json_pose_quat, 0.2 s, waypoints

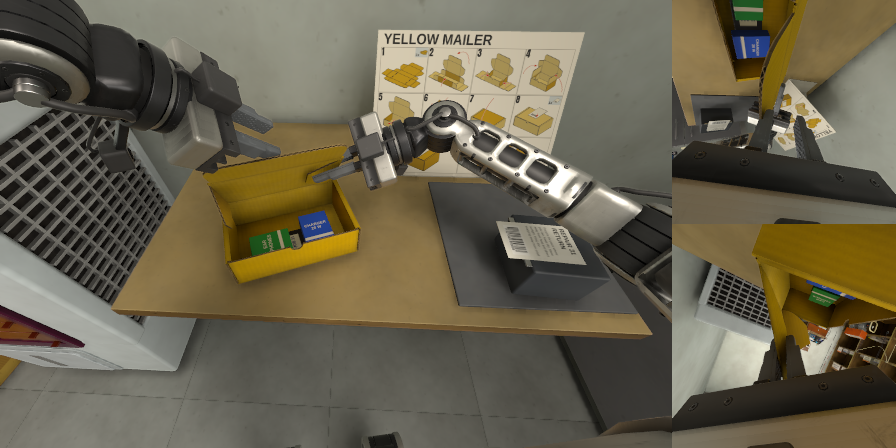R 487 -18 139, 2 93 -36, -81 -20 -56, 8. L 437 50 242, 48 -55 -68, 87 21 45, 29. Base. Head -6 50. Camera 117 -8 443, 64 -7 -77, -11 -99 0
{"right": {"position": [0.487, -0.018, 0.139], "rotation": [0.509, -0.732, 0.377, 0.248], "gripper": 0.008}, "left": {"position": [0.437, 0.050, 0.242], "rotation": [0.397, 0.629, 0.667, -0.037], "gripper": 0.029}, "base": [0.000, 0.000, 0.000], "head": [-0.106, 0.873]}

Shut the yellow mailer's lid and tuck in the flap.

{"right": {"position": [0.487, -0.017, 0.139], "rotation": [0.512, -0.729, 0.380, 0.251], "gripper": 0.000}, "left": {"position": [0.436, 0.026, 0.238], "rotation": [0.393, 0.628, 0.671, -0.038], "gripper": 0.058}, "head": [-0.107, 0.872]}
